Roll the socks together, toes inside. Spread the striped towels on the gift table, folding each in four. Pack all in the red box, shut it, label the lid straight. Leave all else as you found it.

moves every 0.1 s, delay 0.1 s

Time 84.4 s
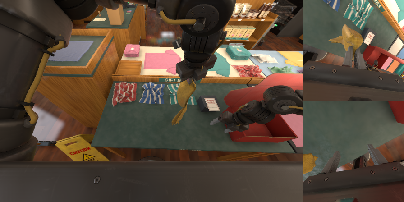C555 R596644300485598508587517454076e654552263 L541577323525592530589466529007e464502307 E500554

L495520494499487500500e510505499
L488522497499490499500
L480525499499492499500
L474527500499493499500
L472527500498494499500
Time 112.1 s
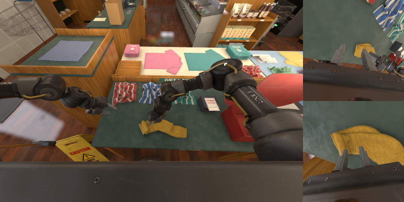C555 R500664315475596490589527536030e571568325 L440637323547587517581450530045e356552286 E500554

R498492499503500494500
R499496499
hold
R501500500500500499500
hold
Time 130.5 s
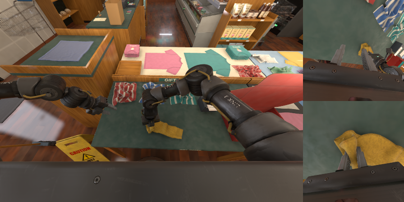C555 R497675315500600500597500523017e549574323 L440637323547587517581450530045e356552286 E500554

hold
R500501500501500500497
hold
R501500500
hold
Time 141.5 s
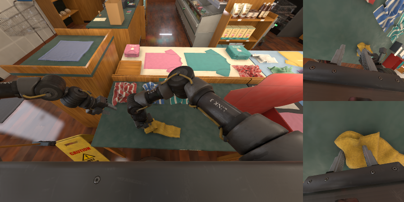C555 R491675314515599507590484541048e530573318 L440637323547587517581450530045e356552286 E500554

hold
R500500500500500501497
hold
R500501500500500500497
hold
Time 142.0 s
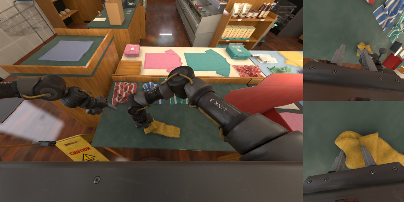C555 R491675314514599507590484541040e530572318 L440637323547587517581450530045e356552286 E500554

R500501499500500500497
hold
R500501500500500501497
hold
R500501500499500500497
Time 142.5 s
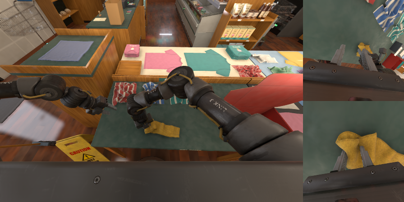C555 R491675314515599507590484541035e530573318 L440637323547587517581450530045e356552286 E500554

hold
R499501500500500500497
R500501500500500501500
R500501499500500501497
hold
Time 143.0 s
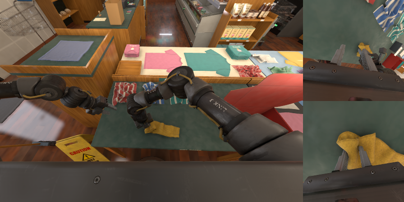C555 R491675314515599507590484541027e530573318 L440637323547587517581450530045e356552286 E500554

R499501500500500500497
R500501500
R500501500500500500497
hold
R500501500500500501497
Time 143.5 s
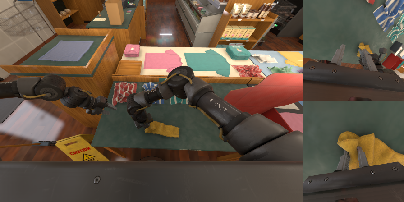C555 R491675314515599507590483541022e530572318 L440637323547587517581450530045e356552286 E500554

hold
R500501499499500501497
hold
R500502500500500500497
hold
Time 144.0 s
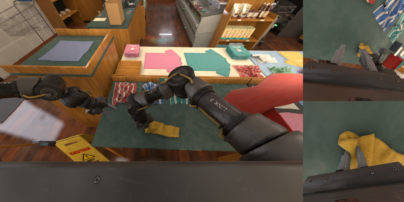C555 R491675314514599506590484541017e530572319 L440637323547587517581450530045e356552286 E500554

R500501500500500500497
hold
R500501500500500500497
R500502500
hold
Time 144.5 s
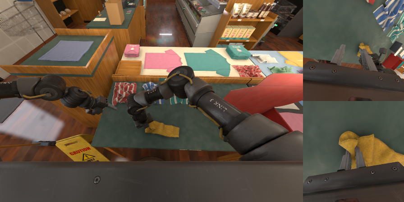C555 R491675314515599507590484541012e530572318 L440637323547587517581450530045e356552286 E500554

hold
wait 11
R500498500498501504500
R501494500497502507500
R502490501495503511500
R503487501494503513497
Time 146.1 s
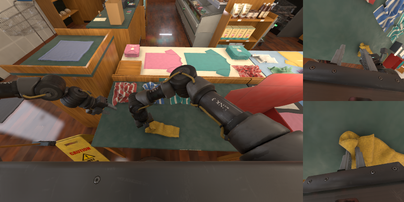C555 R491674314511599505591488540012e533572320 L440637323547587517581450530045e356552286 E500554

R505486501494504515500
R505486501495505515500
R506487502495506515500
R507487502496507514500
R509487502496507514500
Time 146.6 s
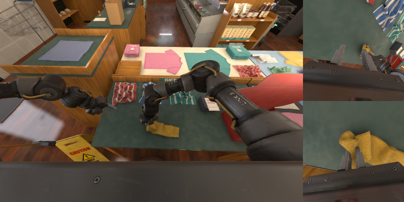C555 R493667315487599496593513534010e555570325 L440637323547587517581450530045e356552286 E500554

R509488501496507514500
R510491501496507514500
R510494500496508514500
R511497500496508514500
R511499499497508514500
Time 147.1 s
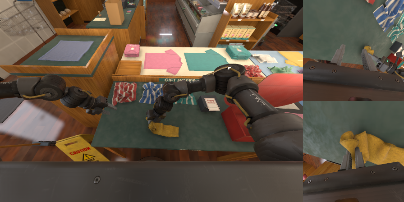C555 R497662315464593493591537520010e579574323 L440637323547587517581450530045e356552286 E500554

R511501498498508514500
R512503497499508514500e544518479
R512503497499509514500
R513504497499509514500
R512505497499509514500
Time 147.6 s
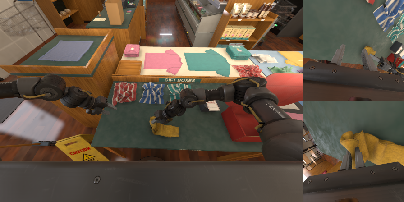C555 R503662315442582497581558507010e601582314 L440637323547587517581450530045e356552286 E500554

R511507497500509514500
R510509496500510513500
R510512495500510512500
R508511496501509510500
R506509497501507508500
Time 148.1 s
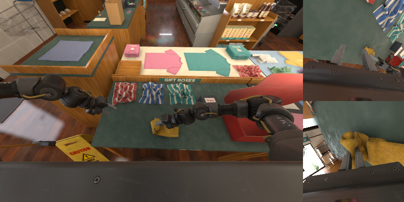C555 R508666313426567507567574494010e616594299 L440637323547587517581450530045e356552286 E500554

R503505499
hold
R499500500
hold
hold
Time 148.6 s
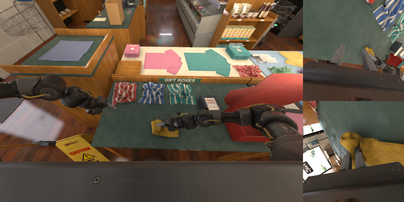C555 R510669312422562512561579491010e620598294 L440637323547587517581450530045e356552286 E500554

hold
hold
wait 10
R504499499500500499516
R507498499500500498500
R512497499499500496500
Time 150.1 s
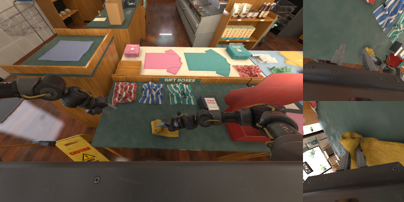C555 R511668312423562512562578491023e620598294 L440637323547587517581450530045e356552286 E500554

R513496498499500494500
R514493498499501491500
R513491497498501488500
R510489498498501487500
R506489498497501486500
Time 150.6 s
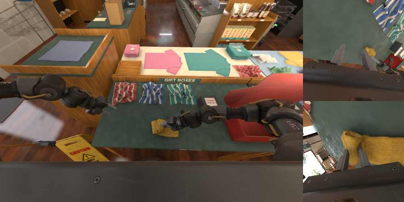C555 R516666311431571512570570489026e622592296 L440637323547587517581450530045e355552286 E500554

R503491499497501485500e479475530
R501491500497500484500
R500492500497500483500
R499492499497500483500
R497492500497500483500
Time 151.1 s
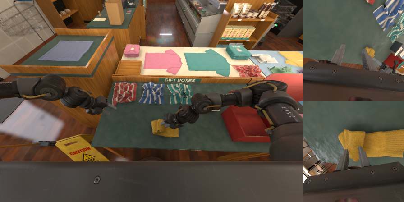C555 R518661310451587509585550485026e612580309 L440637323547587517581450530045e356552286 E500554

R495493501496500483500
R492493501496501482500
R491494502497501483500
R491495501498500486500
R493496501498500490500
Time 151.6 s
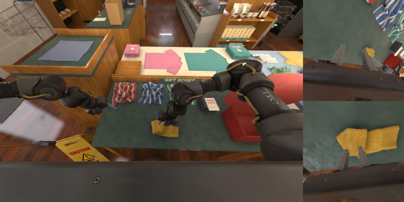C555 R515658311479598504596521482026e587568323 L440637323547587517581450530045e356552286 E500554

R496498500499500494500
hold
R500500500
hold
hold
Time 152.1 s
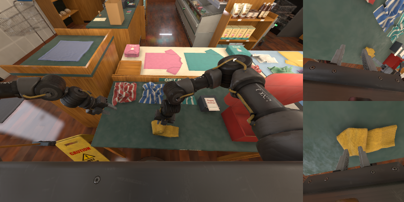C555 R514657311486599503597514482026e577565325 L440637323547587517581450530045e356552286 E500554

hold
R496502499500499498537
R492504498499498496500
R488507497499496493500
R487509497499494491500
R487511498499494490500
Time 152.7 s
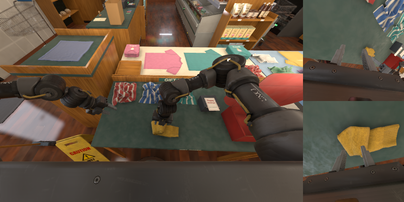C555 R511658311491600501598509485047e570565326 L439637323547587517581450530045e355552286 E500554

R490513498499494489500
R493514499499494490500
R496515500499494491500
R498516501500495491500
R498518501500495492500
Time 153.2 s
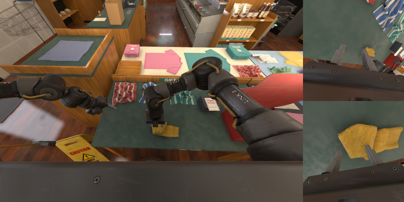C555 R507664310507600500600493494063e552568325 L440637323547587517581450530045e356552286 E500554

R499518501500496493500
R500517500500497495500
R500514500
R500511500500500499500
hold
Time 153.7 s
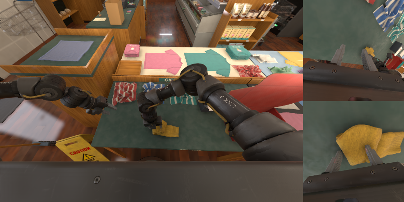C555 R506673310519598500598481501063e543573322 L440637323547587517581450530045e356552286 E500554

hold
hold
R500501500
hold
R500501500500500500497
hold
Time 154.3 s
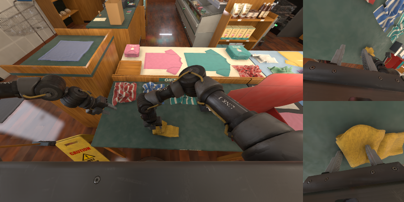C555 R506675311519598500598481501063e542574322 L440637323547587517581450530045e356552286 E500554

R500500500500500501497
hold
R500500500500500501497
hold
R499501500500500500497
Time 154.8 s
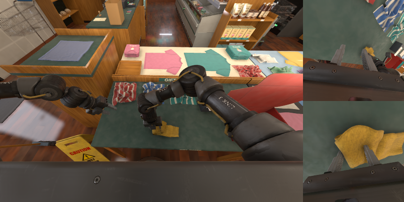C555 R506674311519598500598481501055e542574322 L440637323547587517581450530045e356552286 E500554

hold
R500501500500500501497
hold
R500500500500500501497
hold
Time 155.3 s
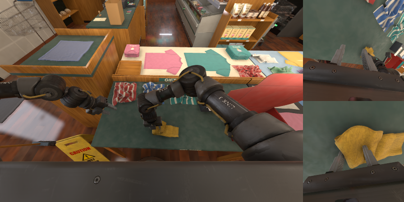C555 R506675311519598500598481501047e542574322 L440637323547587517581450530045e356552286 E500554

R499501500500500500497
hold
R500501500500500500497
hold
R500500500500500501497
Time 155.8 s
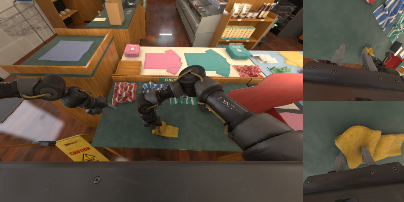C555 R506675311520598500598480501042e542574322 L440637323547587517581450530045e356552286 E500554

hold
R499501500500500501497
hold
R500501500500501500497
hold
